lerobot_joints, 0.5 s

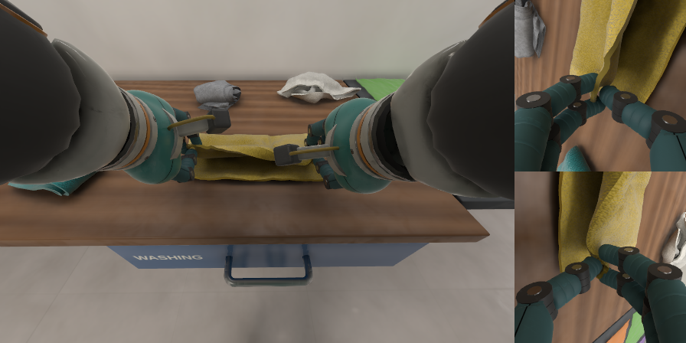R joints 68 45 -88 132 13 -94 96, 410 -98 848, 71 1 -70, 69 17 70, 0, tips 0 -7 147, 12 7 148, -12 5 147. L joints 83 45 -103 132 -163 90 -50, 421 109 853, 73 1 -68, -67 -18 -72, 0, tips 0 8 145, 12 -7 147, -12 -2 147. Torso joints 478. Base. Head 0 45. Camera 189 0 1034, 71 0 -71, 0 -100 0
{"right_j1.pos": 67.9, "right_j2.pos": 44.7, "right_j3.pos": -87.9, "right_j4.pos": 132.2, "right_j5.pos": 13.0, "right_j6.pos": -94.5, "right_j7.pos": 95.9, "right_grip.pos": 0, "right_thumb_x.pos": 0.0, "right_thumb_y.pos": -7.0, "right_thumb_z.pos": 146.5, "right_index_x.pos": 11.5, "right_index_y.pos": 6.5, "right_index_z.pos": 148.0, "right_middle_x.pos": -11.5, "right_middle_y.pos": 4.7, "right_middle_z.pos": 147.1, "left_j1.pos": 83.0, "left_j2.pos": 44.9, "left_j3.pos": -103.0, "left_j4.pos": 131.8, "left_j5.pos": -162.9, "left_j6.pos": 90.5, "left_j7.pos": -50.3, "left_grip.pos": 0, "left_thumb_x.pos": 0.0, "left_thumb_y.pos": 7.8, "left_thumb_z.pos": 145.2, "left_index_x.pos": 11.5, "left_index_y.pos": -7.1, "left_index_z.pos": 147.5, "left_middle_x.pos": -11.5, "left_middle_y.pos": -1.9, "left_middle_z.pos": 146.6, "t1.pos": 478.0, "forward.pos": 0.0, "left.pos": 0.0, "turn_left.pos": 0.0, "pan.pos": 0.1, "tilt.pos": 45.0}

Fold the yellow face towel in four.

{"right_j1.pos": 66.2, "right_j2.pos": 43.9, "right_j3.pos": -88.9, "right_j4.pos": 131.5, "right_j5.pos": 10.4, "right_j6.pos": -94.5, "right_j7.pos": 97.5, "right_grip.pos": 0, "right_thumb_x.pos": 0.0, "right_thumb_y.pos": 12.5, "right_thumb_z.pos": 136.8, "right_index_x.pos": 11.5, "right_index_y.pos": -9.4, "right_index_z.pos": 140.5, "right_middle_x.pos": -11.5, "right_middle_y.pos": -9.5, "right_middle_z.pos": 140.5, "left_j1.pos": 86.2, "left_j2.pos": 42.5, "left_j3.pos": -109.5, "left_j4.pos": 131.1, "left_j5.pos": -164.3, "left_j6.pos": 89.3, "left_j7.pos": -45.8, "left_grip.pos": 0, "left_thumb_x.pos": 0.0, "left_thumb_y.pos": -8.6, "left_thumb_z.pos": 137.2, "left_index_x.pos": 11.5, "left_index_y.pos": 7.9, "left_index_z.pos": 140.1, "left_middle_x.pos": -11.5, "left_middle_y.pos": 10.9, "left_middle_z.pos": 139.8, "t1.pos": 477.5, "forward.pos": 0.0, "left.pos": 0.0, "turn_left.pos": 0.0, "pan.pos": 0.1, "tilt.pos": 45.0}
